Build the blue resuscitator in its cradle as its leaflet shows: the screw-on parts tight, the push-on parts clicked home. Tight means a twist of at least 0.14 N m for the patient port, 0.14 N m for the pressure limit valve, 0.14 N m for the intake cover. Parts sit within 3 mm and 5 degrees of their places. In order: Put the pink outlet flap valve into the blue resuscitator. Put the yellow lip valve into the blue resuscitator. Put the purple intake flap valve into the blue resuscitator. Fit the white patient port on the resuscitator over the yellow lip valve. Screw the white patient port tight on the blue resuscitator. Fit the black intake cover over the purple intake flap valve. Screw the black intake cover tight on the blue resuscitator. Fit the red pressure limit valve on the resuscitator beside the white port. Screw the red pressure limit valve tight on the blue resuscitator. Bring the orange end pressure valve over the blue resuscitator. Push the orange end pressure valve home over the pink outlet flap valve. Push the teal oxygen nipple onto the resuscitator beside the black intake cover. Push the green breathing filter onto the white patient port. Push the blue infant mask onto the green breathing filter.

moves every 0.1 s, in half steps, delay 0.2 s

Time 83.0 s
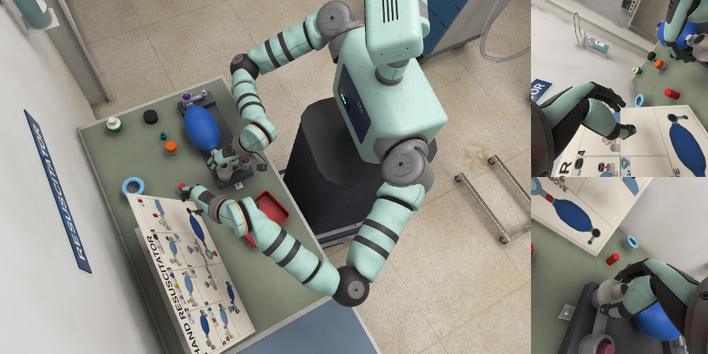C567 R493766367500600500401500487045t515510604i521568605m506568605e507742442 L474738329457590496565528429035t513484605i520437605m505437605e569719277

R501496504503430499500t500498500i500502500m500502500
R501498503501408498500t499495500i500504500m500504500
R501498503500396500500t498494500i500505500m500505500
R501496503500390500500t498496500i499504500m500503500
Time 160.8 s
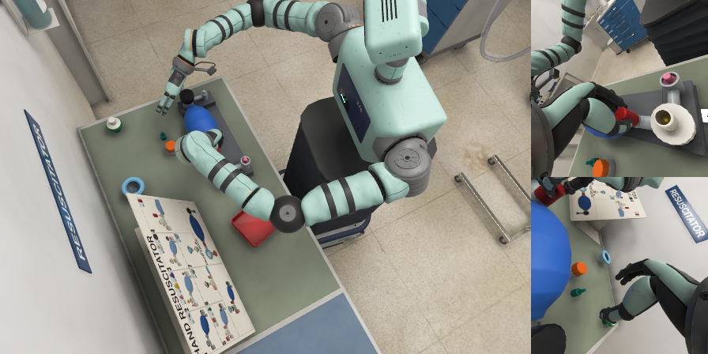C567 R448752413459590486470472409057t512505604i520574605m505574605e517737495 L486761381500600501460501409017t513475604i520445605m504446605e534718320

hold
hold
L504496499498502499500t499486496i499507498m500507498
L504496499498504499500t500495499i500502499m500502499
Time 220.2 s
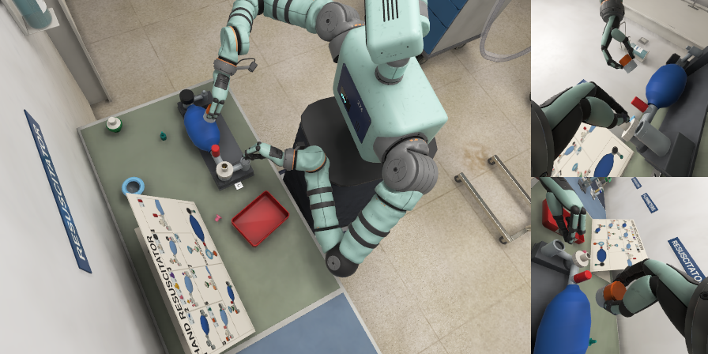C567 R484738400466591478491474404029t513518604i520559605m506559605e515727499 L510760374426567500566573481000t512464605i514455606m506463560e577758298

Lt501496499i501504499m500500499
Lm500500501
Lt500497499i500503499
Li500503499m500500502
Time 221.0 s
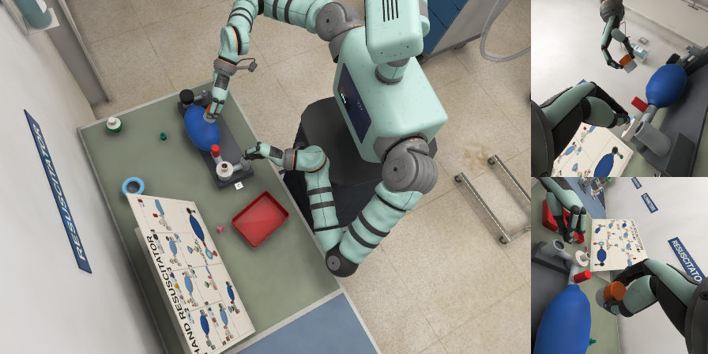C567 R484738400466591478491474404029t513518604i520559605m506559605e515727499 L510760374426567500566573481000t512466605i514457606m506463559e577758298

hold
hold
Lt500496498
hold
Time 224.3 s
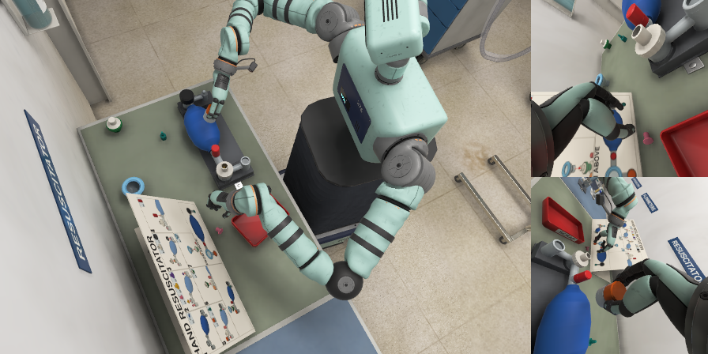C567 R484738400466591478491474404029t513518604i520559605m506559605e515727499 L490767332490597478585497447019t512483604i513439606m506463562e569731281

L503518480497506490500
L503506492499502496500
L503500499
L502498501498500499500
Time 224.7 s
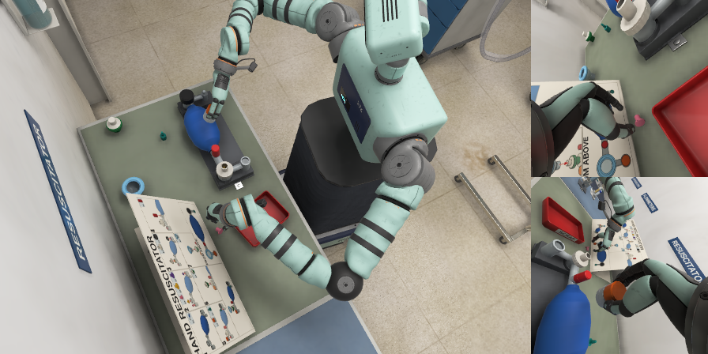C567 R484738400466591478491474404028t514518604i520559605m505559605e515727499 L491773326499597475580485442019t512482604i512439605m506463562e569729281

hold
hold
L503508499502500501500
L501520496506500502500
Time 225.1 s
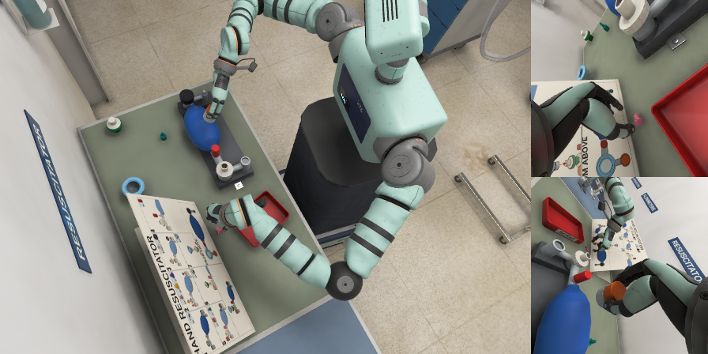C567 R484738400466591478491474404028t514518604i520559605m505559605e515727499 L491773326500597474580484442019t512482604i512439605m506463562e568729281

L502526494506500502500
L502526494506502502500
L502524494
L501518496503500503500
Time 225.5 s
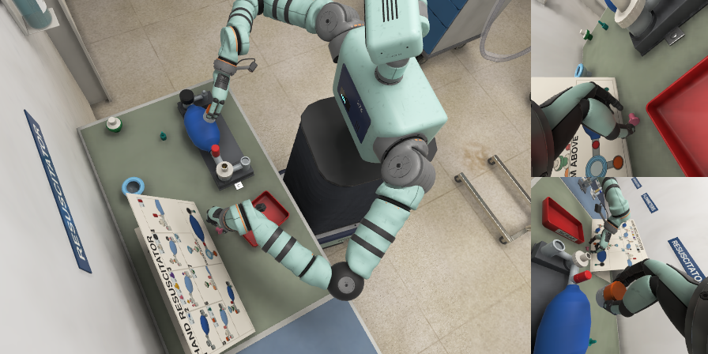C567 R484738400466591478491474404028t514518604i520559605m505559605e515727499 L491778325499597478580487441019t512482604i512439605m506463562e570732281

Rt500518496 L503512499
L503506499502500501500
L503502499
L500500500
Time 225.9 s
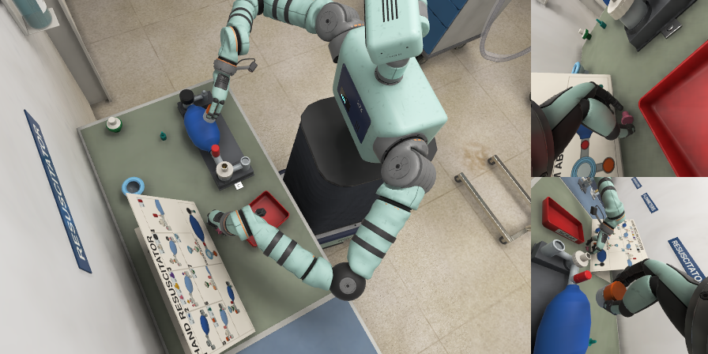C567 R484738400466591478491474404028t513518604i520559605m505559605e515727499 L491782324498598480580489441019t512482604i512439605m506463562e572735281

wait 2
L503498499t500498500i500502500
Lt500496500i500504500
hold
Lt500496500i500504500
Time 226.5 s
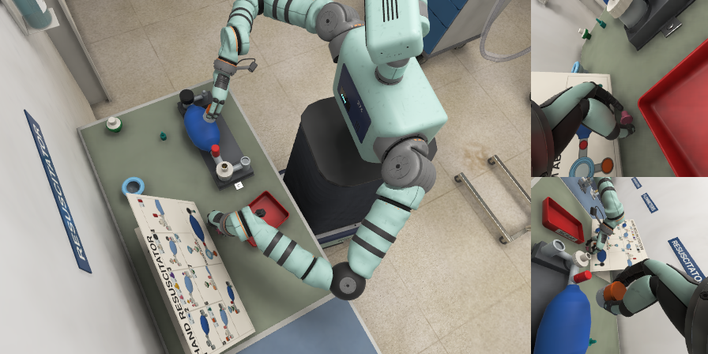C567 R484738400466591478491474404028t513518604i520559605m505559605e515727499 L491783324498598480580490440018t512482604i512440605m506463562e572735281

Lt500497500i500504500
Lt500497500i500504500
L502498501t500497500i500504500
Lt500497500i500504500
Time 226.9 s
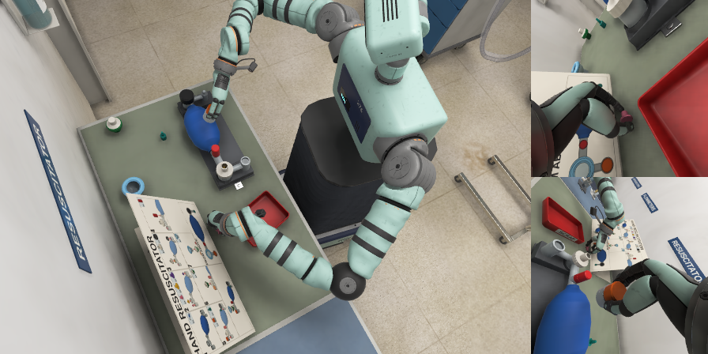C567 R484738400466591478491474404028t513518604i520559605m505559605e515727499 L491783324498598480580490440012t513478604i512444605m506463562e572735281

Lt500497500i500504500
Lt500501500i500501500
Lt501497499i501504499
Lt501492498i502508497m500500497
Lt501489497i502510497
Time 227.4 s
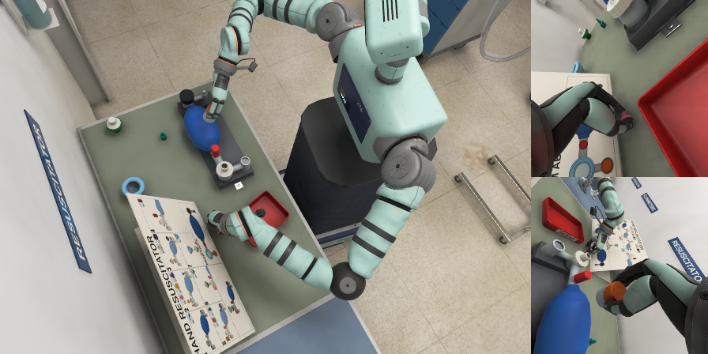C567 R484738400466591478491474404028t513518604i520559605m505559605e515727499 L491783324498598480580490441008t513476604i513447606m506463562e572735281

hold
Lm500500497
hold
Lm500500497
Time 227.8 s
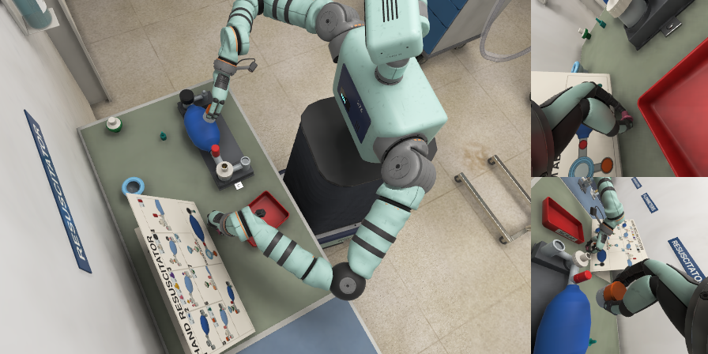C567 R484738400466591478491474404028t513518604i520559605m505559605e515727499 L491783324498598480580489441006t513475604i514449605m506463559e572735281

hold
Lm500500497
L502494501
L502490501
L502484501m500499498
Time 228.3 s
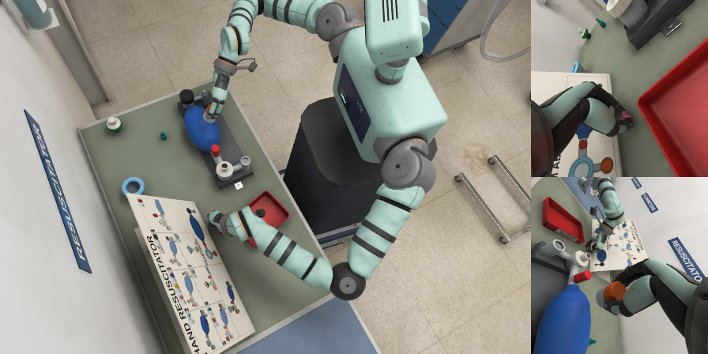C567 R484738400466591478491474404028t513518604i520559605m505559605e515727499 L491783324498598480580489441006t513475604i514449605m506463555e572735281

L502480501t501492498i500507498
L503474499t501495499i500504499
L504472499t501496499i500503499m500500501
L504476501m500501502
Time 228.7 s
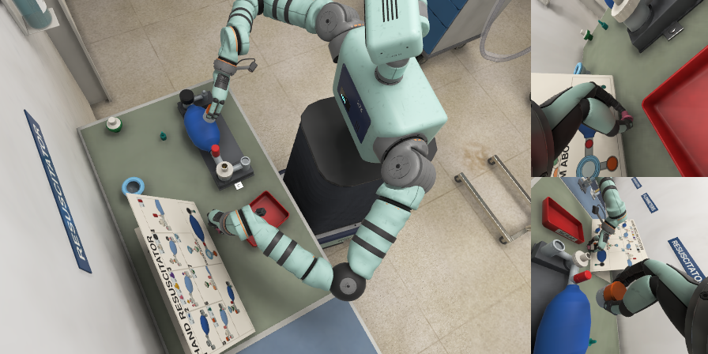C567 R484738400466591478491474404028t513518604i520559605m505559605e515727499 L491780324498598480580489441007t513475604i513448605m506462553e572734281

L502482501
L500488500t500496499m500501502
hold
hold
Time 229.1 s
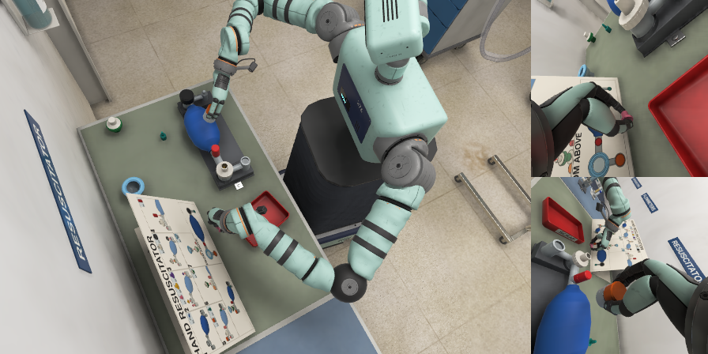C567 R484738400466591478491474404028t513518604i520559605m505559605e515727499 L491776324498598480580489440007t513475604i513448605m506463555e572731280

hold
Le504520508
Le506544519
Le507556528
Le507560534
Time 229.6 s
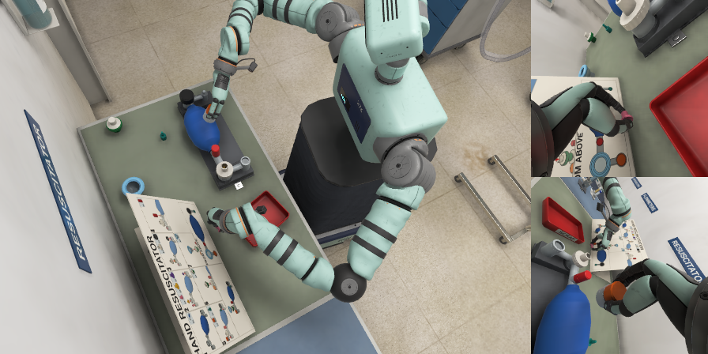C567 R484738400466591478491474404028t513518604i520559605m505559605e515727499 L491775324498598480580490440007t513475604i513448605m506463556e572732280

Le505552534
Lt500495499i501506499
Lt500496499i500504499
hold
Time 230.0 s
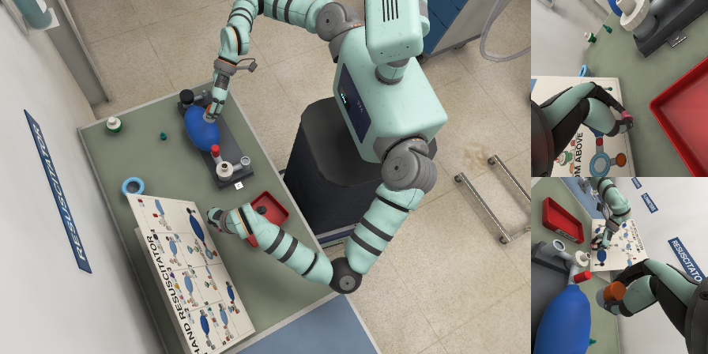C567 R484738400466591478491474404028t513518604i520559605m505559605e515727499 L491776324498598480580490440007t513475604i513448605m506463556e573745287

hold
L519482483500504500500
L538468465501510498500
L559468447504518495500
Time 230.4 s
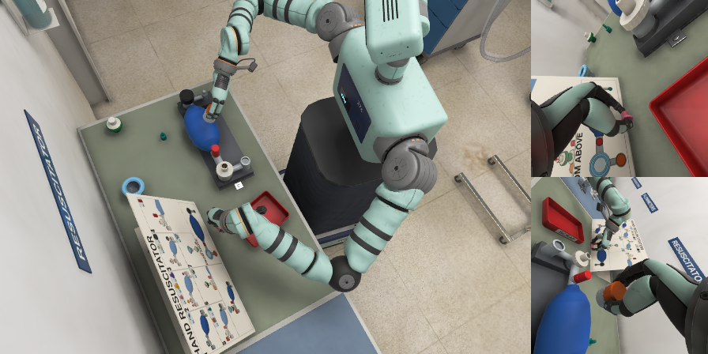C567 R484738400466591478491474404028t513518604i520559605m505559605e515727499 L491776324498598480580490441007t513475604i513448605m506463556e573745287

L577478434505526493500t500495499i501506499e565476455
L584486430503532491500t500493498i501507498m500499499e572476460
Rm501493498 L586494431503534491500i501508498m500499498e572472466
L586500433503536491500t501491498e570472472
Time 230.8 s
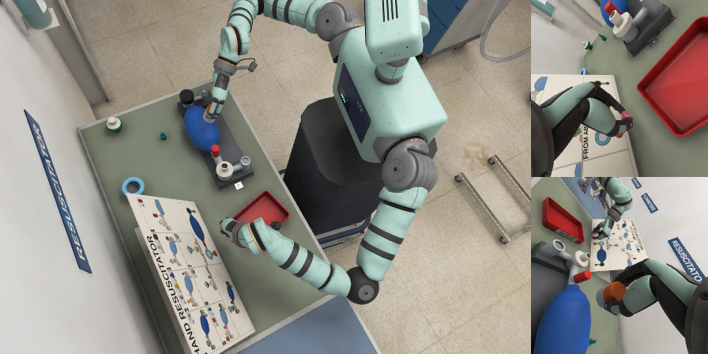C567 R484738400466591478491474404028t513518604i520559605m505559605e515727499 L502770314498598482571489430007t513475604i513448605m506463556e585740278

L588508438504538489500t501490498i502509497m500500498e565476479
L586516444506538489500
L582520449505536491500t501489497i502511496
L572524458503530492500i501510497
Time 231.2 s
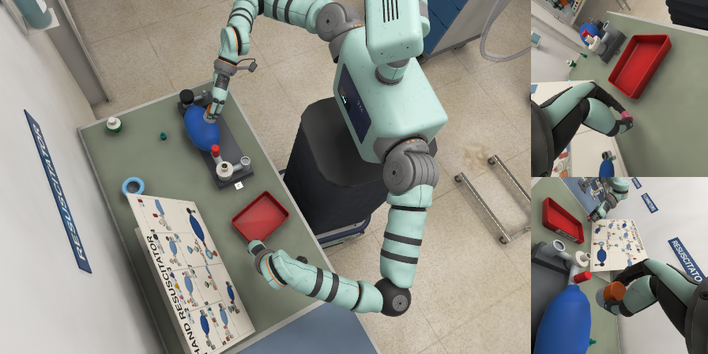C567 R484738400466591478491474404029t513518604i520559605m506559605e515727499 L521771299500599485549487414007t513475604i513448605m506462554e601734272

L563526467502522494500
L549530477501516496500
L534530487501512496500t501493498i501507498
L517524493t501496499i501504499m500500501
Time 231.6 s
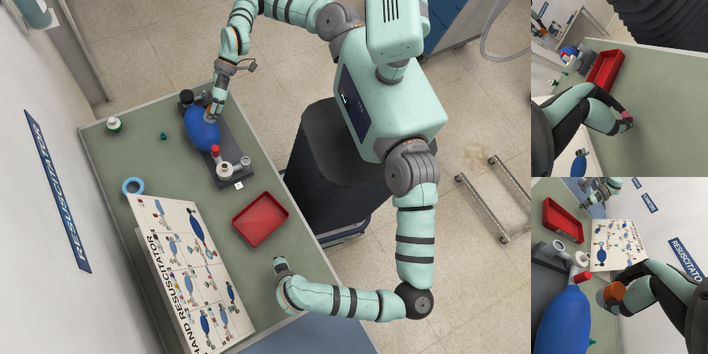C567 R484738400466591478491474404029t513518604i520559605m506559605e515727499 L537776290501599488528488405006t513474604i513449605m506463553e612731271

L506518500m500500502
L501510503
Lt500495499m500500502
L502498501
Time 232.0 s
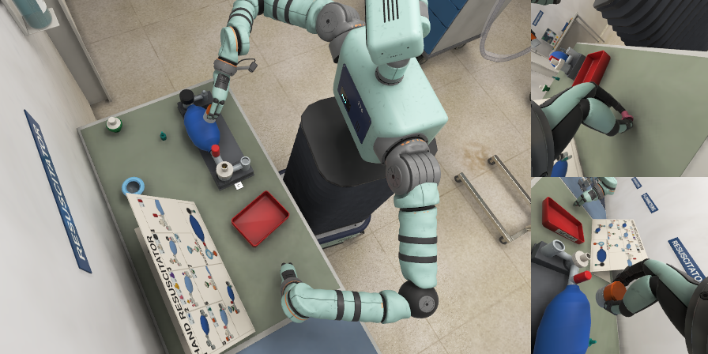C567 R484738400466591478491474404029t513518604i520559605m506559605e515727499 L541782288502599489522488403007t513475604i513448605m506463554e615733272

hold
hold
hold
L502498501500502500500
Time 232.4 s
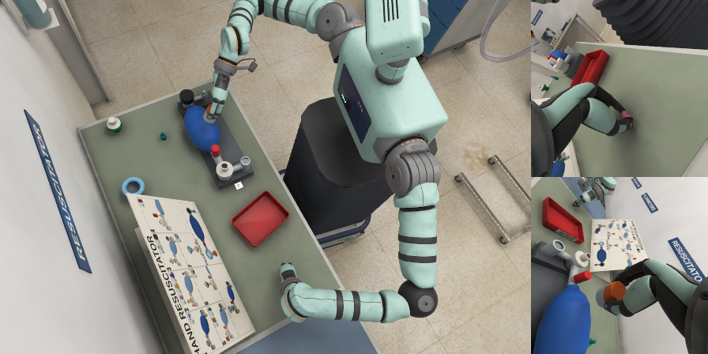C567 R484738400466591478491474404029t513518604i520559605m506559605e515727499 L541783288502599488523488403007t513475604i513448605m506463555e615734272

Rt502518496 Lt500498499i500503499
Lt500501500i500501500
Li500499500
Lt500502500i500498500
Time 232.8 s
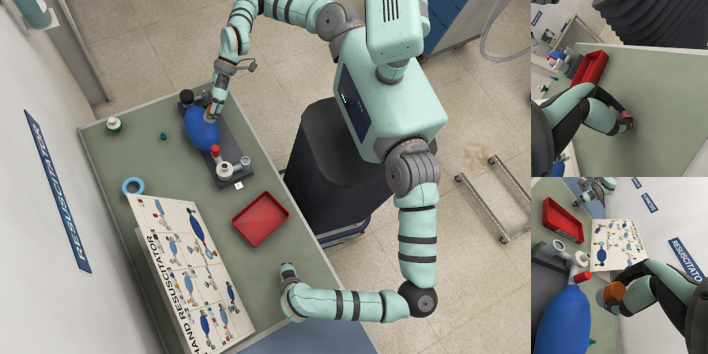C567 R484738400466591478491474404029t513518604i520559605m506559605e515727499 L541783288502599488522488403007t513475604i513448605m506463555e615734272

Lt500502500i500497500
Lt500503500i500496500
Lt500505500i500493500m500500502
Lt500503500i499492500m500501504
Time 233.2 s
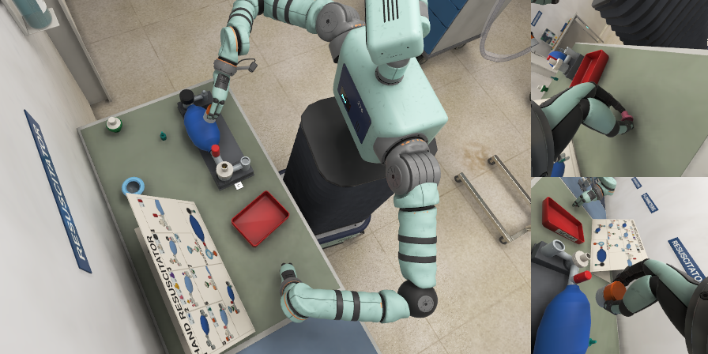C567 R484738400466591478491474404029t513518604i520559605m506559605e515727499 L541783288502599488522488403010t513477604i513447605m506463556e615734272

Li499492500m499500505
Lm499500504
Li499495500m500500503
hold
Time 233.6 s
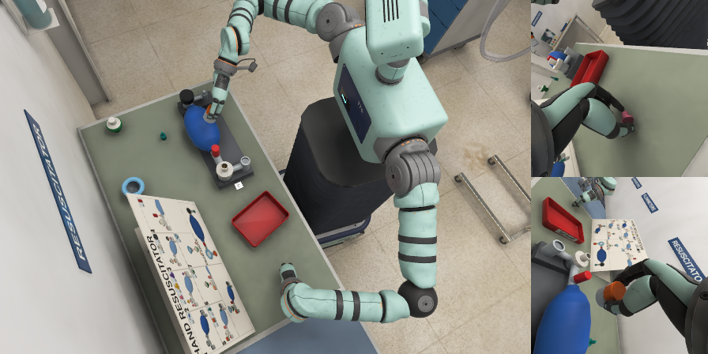C567 R484738400466591478491474404029t513518604i520559605m506559605e515727499 L541783288502599488522488403016t513481604i513441605m506463559e615734272

Li500498501m500500501
L501496503
L501492503i500499501
L502488501
Rt503518495 L502480501i500502500
